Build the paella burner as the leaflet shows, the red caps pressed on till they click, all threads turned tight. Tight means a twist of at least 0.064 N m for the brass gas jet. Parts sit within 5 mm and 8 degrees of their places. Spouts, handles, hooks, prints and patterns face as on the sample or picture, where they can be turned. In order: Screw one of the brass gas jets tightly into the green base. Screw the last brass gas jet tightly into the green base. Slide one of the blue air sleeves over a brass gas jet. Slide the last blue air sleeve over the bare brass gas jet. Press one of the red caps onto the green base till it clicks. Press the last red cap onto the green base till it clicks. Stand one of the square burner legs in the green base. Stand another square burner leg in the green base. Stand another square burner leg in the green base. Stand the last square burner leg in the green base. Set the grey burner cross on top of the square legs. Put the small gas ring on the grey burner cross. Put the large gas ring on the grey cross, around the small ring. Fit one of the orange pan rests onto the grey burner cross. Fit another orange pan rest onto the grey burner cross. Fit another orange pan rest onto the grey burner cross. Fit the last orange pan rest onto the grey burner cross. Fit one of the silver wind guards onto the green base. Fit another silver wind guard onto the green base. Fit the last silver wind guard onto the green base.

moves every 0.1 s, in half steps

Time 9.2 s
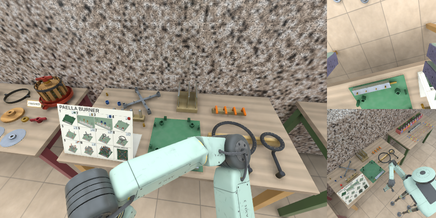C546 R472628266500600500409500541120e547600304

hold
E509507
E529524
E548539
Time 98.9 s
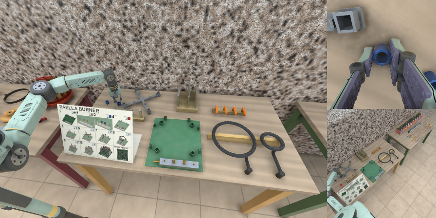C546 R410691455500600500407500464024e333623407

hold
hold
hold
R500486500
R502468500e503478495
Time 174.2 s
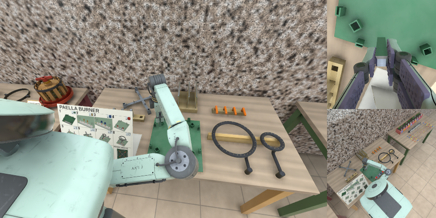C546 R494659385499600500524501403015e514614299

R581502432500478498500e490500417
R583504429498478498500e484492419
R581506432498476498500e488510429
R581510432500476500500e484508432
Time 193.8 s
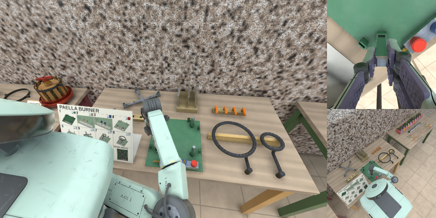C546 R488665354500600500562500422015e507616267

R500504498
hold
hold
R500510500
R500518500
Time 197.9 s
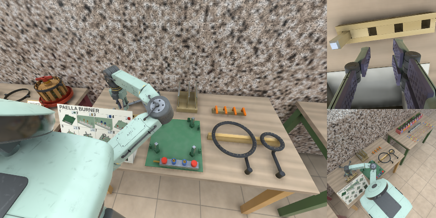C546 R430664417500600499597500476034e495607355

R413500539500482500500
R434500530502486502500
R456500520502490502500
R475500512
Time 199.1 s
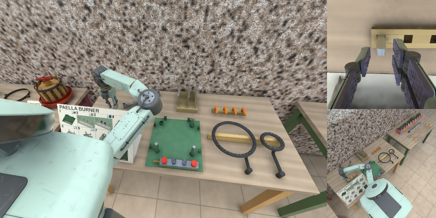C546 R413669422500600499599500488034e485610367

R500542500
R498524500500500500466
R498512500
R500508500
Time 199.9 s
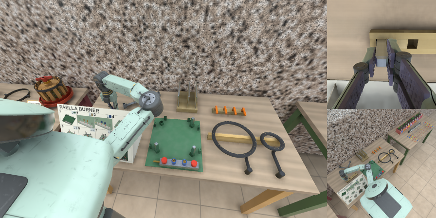C546 R413676422500600499599500488015e486613368

hold
R500488500
R500474500
R500458500
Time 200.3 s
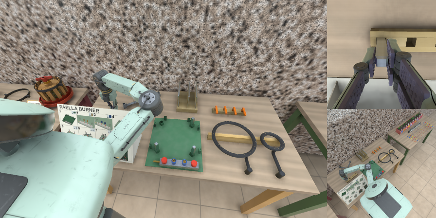C546 R413672422500600499599500488015e486612368

R502450498500498500500
R516456496500494500500
R535468493500488500500
R565482487500480502500
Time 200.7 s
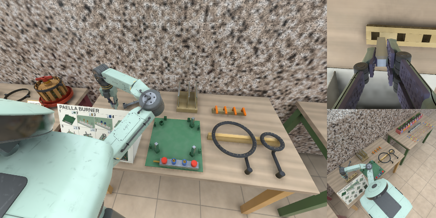C546 R418664421500600500600500494015e487609365

R590494481500474500500
R604500477500472500500
R604500477500470500500
R605500475500470500500
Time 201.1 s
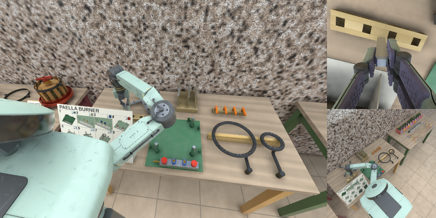C546 R440664416499600500599501515015e500612351

R608500476500470498500
R608500476500470498500
R606500477498470498500e537528436
R606500477498470500500
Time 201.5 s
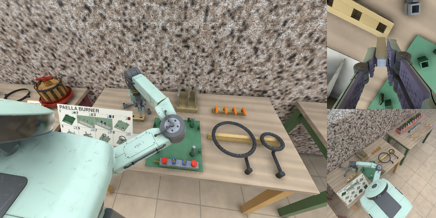C546 R463664411499600500593501537015e509617337

R608500476500470500500e524506432
R606500477500472498500e517486433
R600498475500472498500e513492439
R588498481500476500500
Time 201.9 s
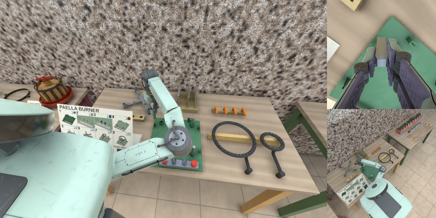C546 R485664406499600500584501555015e513617323

R574502483500480500500
R545508489500486498500
R521512495500492498500
R508510499
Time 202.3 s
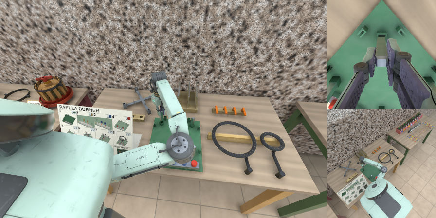C546 R493665404499600500578501562015e515620318

hold
hold
hold
R498510500500498498500
R498518500
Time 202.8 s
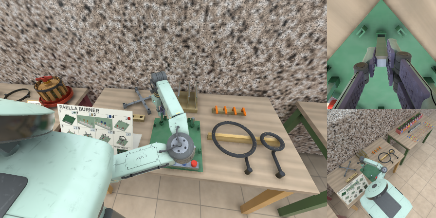C546 R493666404500600500578500562015e515620317

R498522500502500498500
R498524500
R500526500
R500530502
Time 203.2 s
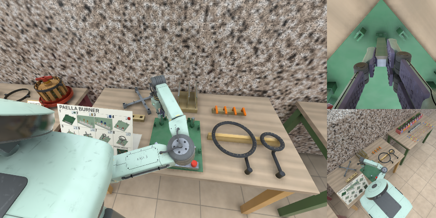C546 R493672404501600501578499562015e516623317

R500526500
R500520500
R500512500
hold
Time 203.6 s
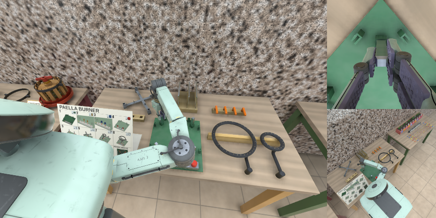C546 R493675404501600501578499562015e516625317

hold
R500506500500500500510
hold
hold
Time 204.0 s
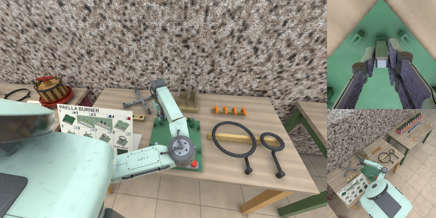C546 R493676404501600501578499562022e516625317

hold
R500492500
R500482500
R500468500
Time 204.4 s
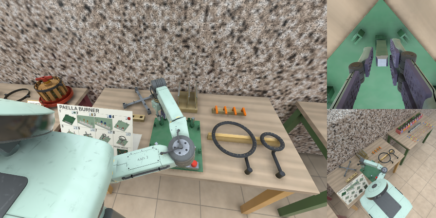C546 R493674404501600501578499562025e516624317

R500454500
R495454507500496500540
R487466520498492500540
R483480525498492500540
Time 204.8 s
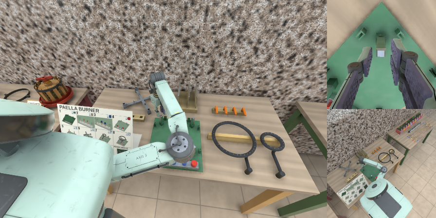C546 R492666406501600500576499564031e515620319

R490492514500496500540
R498498502500498500540
R502500500500500500535
hold
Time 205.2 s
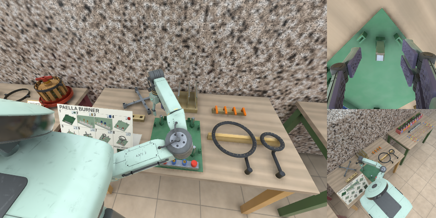C546 R491665407501600500575499566065e514619322

hold
hold
hold
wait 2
R498502500
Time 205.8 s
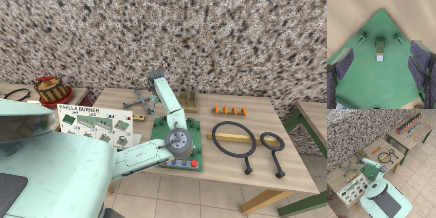C546 R491665407501600500575499566082e514619322

R495504509500498502500
R489508524498494502500
R479514539497488505500e488496544
R471518553495486505500e480490559
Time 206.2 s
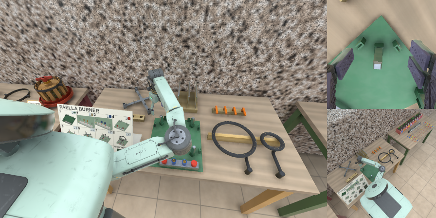C546 R488666412499600499572502569082e513619327

R463522566495482505500e472488575
R457526579495480505500e464486584
R450526586497478505500e455486591
R444526589499476504500e447488593
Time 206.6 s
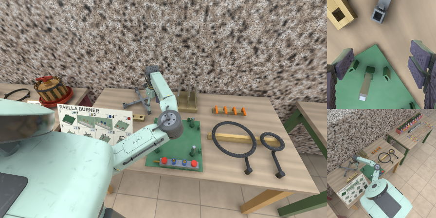C546 R480672428496600494561508579082e505617344

R441524592500476502500e439486592
R439518592502476500500e432486587
R436512590504478499500e427484579
R440506586508478497500e427486571
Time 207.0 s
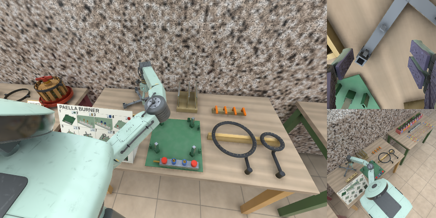C546 R467676447496600493547509588082e491614364

R442500577510480497500e432486558
R449496564510482497500e438488547
R457494555508486497500e445490536
R466492543508488497500e457492526
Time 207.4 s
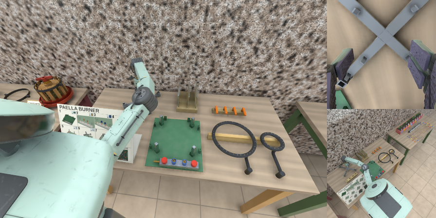C546 R457676460498600497536503593082e477612375

R478494527506492497500e472494516
R488496514
hold
hold
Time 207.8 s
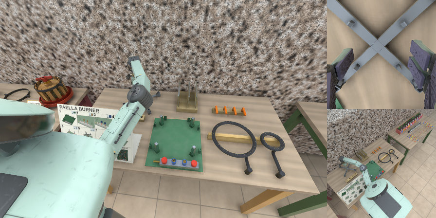C546 R452674465500600500531500595082e472611377

hold
hold
R506518497
R511540492
R513562492
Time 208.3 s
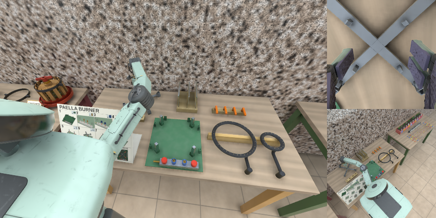C546 R454678464500600500531500595082e474613377

R509568495
R504554497
R500534500502500500460
R500516500502500500460
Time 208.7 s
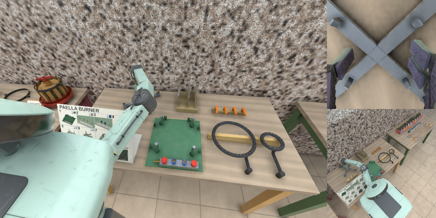C546 R455689464500600500532500595082e477617377

R500508500500500500460
R500504500500500500460
R500500500500500500460
R500498500500500500460
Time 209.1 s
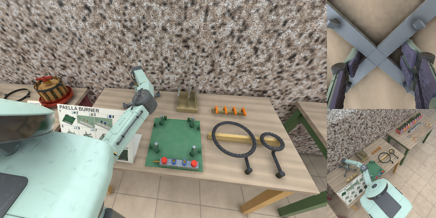C546 R455691464500600500532500595059e477618377

R500498500500500500490
R500498500500500500490
R500498500500500500490
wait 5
R500496498
hold
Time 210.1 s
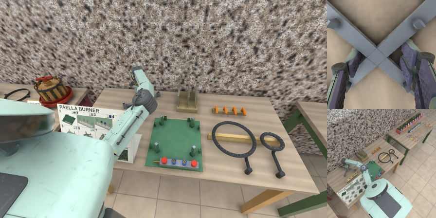C546 R455691464500600500531500595058e477618377

hold
hold
R500482500
R502464498
R512442484500498500500
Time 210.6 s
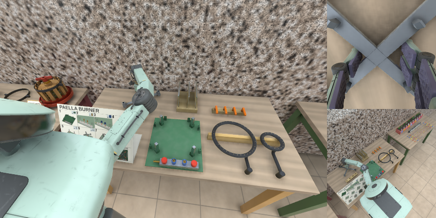C546 R455687463500600500531500595058e477616376

R524428468
R536422452500496500500
R542422439498494500500e550468442
R547424433498494500500e560488439
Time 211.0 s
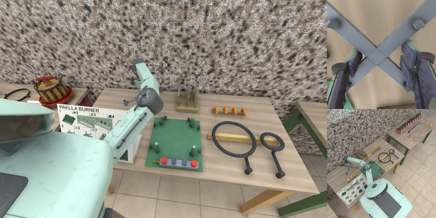C546 R463671452500600501528499596058e485608367

R547426433498496502500e556490437
R545428435498496502500e548494440
R545426435498496500500e540488442
R549426432498494500500e533476437
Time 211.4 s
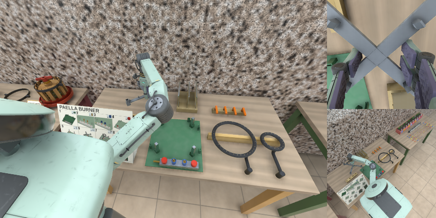C546 R471658440500600501525499597058e496606353

R548430430
R552446426500496500500
R557460419500494500500
R560480414498494500500
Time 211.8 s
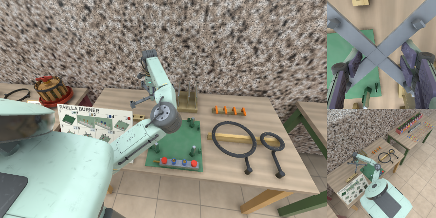C546 R482647425500600501521499598058e502601337

R562494412498496500500
R560506414498496500500
R562512412498496500500
R560516414498496500500
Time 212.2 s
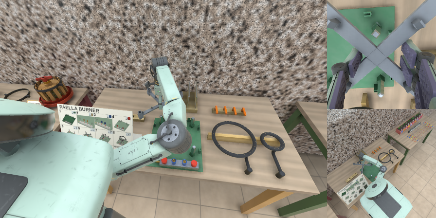C546 R497648404500600501517499599058e509602318

R560520414498496500500
R560522414498494500500
R561522416
R555518421498496500500
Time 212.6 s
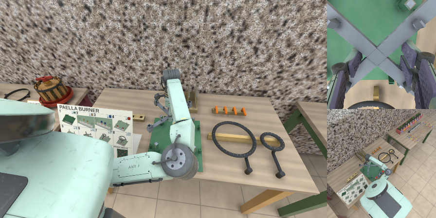C546 R510653386500600501513499599058e512607299

R546516431500496500500
R532518453
R517518477
R507510493498500500500
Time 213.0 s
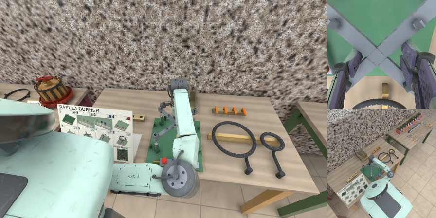C546 R516658378500600501512499599058e512611288

hold
hold
R498508500
R498522502
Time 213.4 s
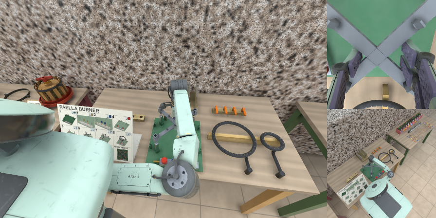C546 R515660378500600501511499599058e512612288

R498532500
R498534500e502508498
R498532500500500498500
R498524500
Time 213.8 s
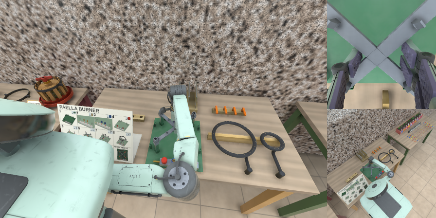C546 R515667378500600500511500599058e513614288

R500520500
R500518498
R500510498
hold
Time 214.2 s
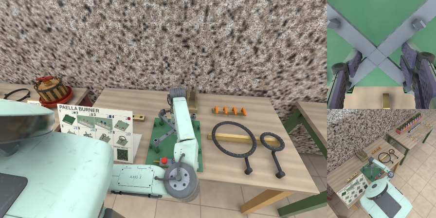C546 R515670378500600501511499599059e513616288

hold
R500506500500500500510
R500506500500500500509
hold
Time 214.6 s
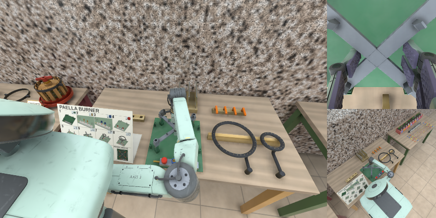C546 R515671378500600500511500599066e513616288

hold
hold
hold
R500492500
R500478500
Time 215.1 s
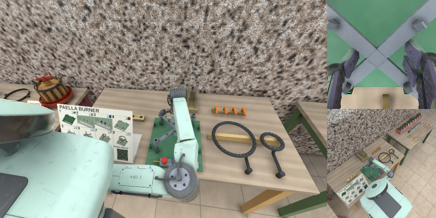C546 R515670378500600501511499599068e513616288

R500462500
R500448500
R507446503
R515456508
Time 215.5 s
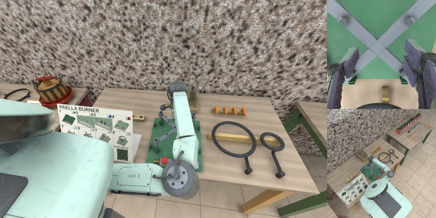C546 R515662378500600501511499599068e512612288

R531472516498500500476
R546486524498502502500
R546496524
R533500517
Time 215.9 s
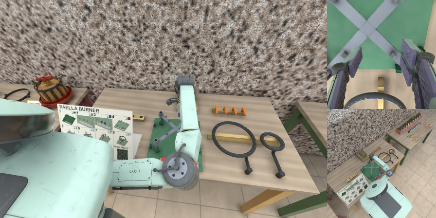C546 R524657382499600500512500599054e513611294

R518500510
hold
hold
hold
hold
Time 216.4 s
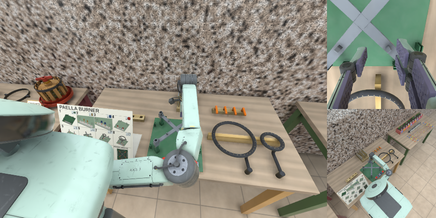C546 R526657383499600500512500599044e513611296

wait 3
B499499500
B499497500
B499493500
B499489500
